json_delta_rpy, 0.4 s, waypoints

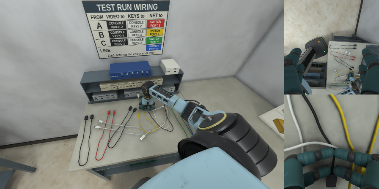R 480 -385 -7, -3 2 -100, 58 81 0, 0, tips 19 -3 110, 19 12 108, -19 10 109, -19 -9 109. L 499 278 574, 0 0 -100, 91 -43 0, 112, tips 19 66 131, 19 -66 131, -19 -66 131, -19 66 131. Base. Head -38 45. Camera 117 -50 648, 56 -44 -71, -62 -79 0

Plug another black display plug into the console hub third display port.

{"right": {"position": {"x": 0.0, "y": 0.1, "z": -2.9}, "rotation": {"roll": 0.0, "pitch": 0.1, "yaw": -0.1}, "thumb": {"thumb_x": 0.0, "thumb_y": 2.0, "thumb_z": -3.2}, "index": {"index_x": 0.0, "index_y": -5.5, "index_z": -1.6}, "middle": {"middle_x": 0.0, "middle_y": -5.6, "middle_z": -2.7}, "ring": {"ring_x": 0.0, "ring_y": 5.6, "ring_z": -2.5}}, "left": {"position": {"x": 0.8, "y": -0.2, "z": -0.3}}, "base": {"forward": 0.0, "left": 0.1, "turn_left": 0.0}}
